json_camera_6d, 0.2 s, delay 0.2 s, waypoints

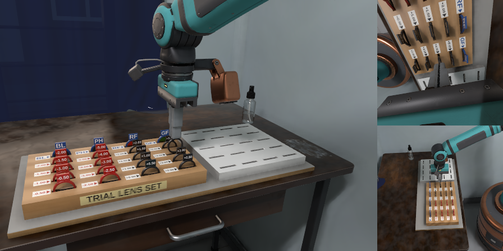R -30 15 652, -4 94 35, -41 -33 85, 2. Camera 338, 4 -94 -35
{"arm": {"position": [-0.030, 0.015, 0.652], "rotation": [-0.911, 0.107, -0.398, -0.410, -0.335, 0.849], "gripper": 0.002}}

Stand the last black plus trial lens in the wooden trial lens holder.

{"arm": {"position": [-0.030, 0.036, 0.658], "rotation": [-0.907, 0.114, -0.405, -0.419, -0.344, 0.840], "gripper": 0.000}}
